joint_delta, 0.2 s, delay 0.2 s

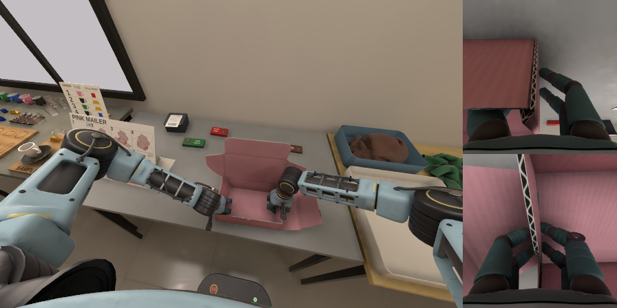R joints 71 31 -109 89 72 -62 -25, 441 -120 817, 1 0 -100, -2 100 0, 0, tips 18 -7 129, 19 5 130, -19 6 129, -19 -6 130. L joints 79 35 -126 114 34 -61 16, 403 125 831, 38 1 -92, -1 100 0, 33, tips 19 6 131, 19 -43 131, -19 -37 131, -19 6 132. Torso joints 785. Base. Camera 128 15 1483, 65 12 -75, 19 -98 0

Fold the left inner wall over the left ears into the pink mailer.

R493496499487505504491500t500525483i500463468m500463469r500538468 L500498501498503500499467t500474481i500552482m500548480r500461465 B500500500
